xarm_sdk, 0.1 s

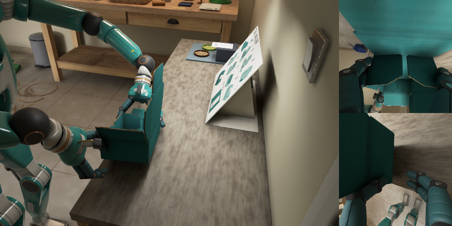R 552 -116 886, 26 53 -81, 19 -85 -50, 40, tips 0 -25 143, 12 32 146, -12 32 146. L 561 123 831, 9 -78 -62, 99 12 -1, 126, tips 0 94 134, 12 -57 149, -12 -59 150. Base. Camera 837 -563 1383, -18 80 -57, 97 24 2
right.set_servo_cartesian([551.9, -116.0, 886.1, -148.4, -18.8, 1.6])
right.set_gripper_position(273)
right.move_thumb(0.0, -25.2, 143.4)
right.move_index(11.5, 32.3, 146.3)
right.move_middle(-11.5, 32.5, 146.4)
left.set_servo_cartesian([560.7, 122.7, 831.5, -179.5, 51.9, 97.2])
left.set_gripper_position(850)
left.move_thumb(0.0, 94.4, 134.1)
left.move_index(11.5, -56.8, 148.5)
left.move_middle(-11.5, -58.9, 150.3)
base.move(0.0, 0.0, 0.0)

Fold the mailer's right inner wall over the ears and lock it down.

right.set_servo_cartesian([563.5, -94.3, 872.5, -154.5, -16.6, 1.5])
right.set_gripper_position(89)
right.move_thumb(0.0, -10.2, 139.4)
right.move_index(11.5, 14.3, 142.3)
right.move_middle(-11.5, 14.5, 142.4)
left.set_servo_cartesian([553.1, 106.5, 830.4, -181.3, 51.7, 92.3])
left.move_thumb(0.0, 90.4, 137.1)
left.move_index(11.5, -63.8, 147.5)
left.move_middle(-11.5, -65.8, 149.3)
